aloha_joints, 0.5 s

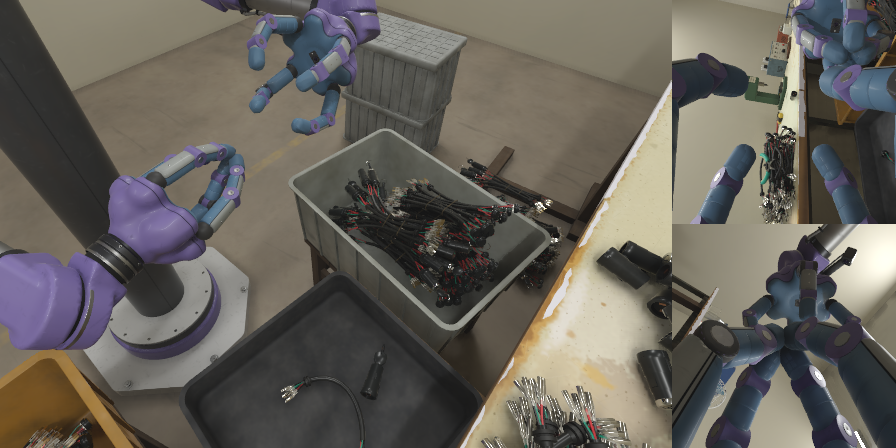R joints -8 0 84 126 -103 -64, 426 8 831, 10 99 5, 13 -6 99, 1, tips 0 -11 179, 12 -1 180, -1 9 179, -13 -2 180. L joints 0 15 85 141 -111 -2, 470 107 894, 0 -100 0, -83 0 -56, 80, tips 0 50 179, 50 0 179, 0 -50 179, -50 0 179. Camera 754 -312 1195, -28 58 -76, 91 42 0
[0.008, 0.265, 1.481, 2.466, -1.941, -0.040, 0.41, 0.000, 0.050, 0.179, 0.050, 0.000, 0.179, 0.000, -0.050, 0.179, -0.050, 0.000, 0.179, -0.141, -0.003, 1.474, 2.199, -1.793, -1.121, 0.00, 0.000, -0.011, 0.179, 0.012, -0.001, 0.180, -0.001, 0.009, 0.179, -0.013, -0.002, 0.180]

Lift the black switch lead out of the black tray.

[0.007, 0.231, 1.495, 2.427, -1.933, -0.028, 0.41, 0.000, 0.050, 0.179, 0.050, 0.000, 0.179, 0.000, -0.050, 0.179, -0.050, 0.000, 0.179, -0.139, -0.003, 1.472, 2.182, -1.913, -1.192, 0.01, 0.000, -0.011, 0.178, 0.011, -0.001, 0.179, -0.001, 0.010, 0.178, -0.011, -0.003, 0.179]
